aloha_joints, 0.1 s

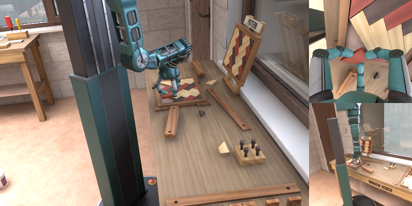R joints -80 -3 94 33 -113 60, 68 248 854, 1 1 -100, 89 46 1, 34, tips 0 -28 137, 18 10 135, -22 13 137. Torso joints 824. Base. Camera 797 -717 1479, -57 66 -48, 78 61 -10
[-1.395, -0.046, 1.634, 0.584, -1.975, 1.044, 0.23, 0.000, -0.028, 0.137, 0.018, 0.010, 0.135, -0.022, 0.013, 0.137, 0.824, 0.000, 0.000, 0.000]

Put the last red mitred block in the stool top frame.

[-1.389, -0.042, 1.613, 0.589, -1.964, 1.039, 0.13, 0.000, -0.025, 0.136, 0.017, 0.009, 0.135, -0.019, 0.010, 0.135, 0.824, 0.000, 0.000, 0.000]
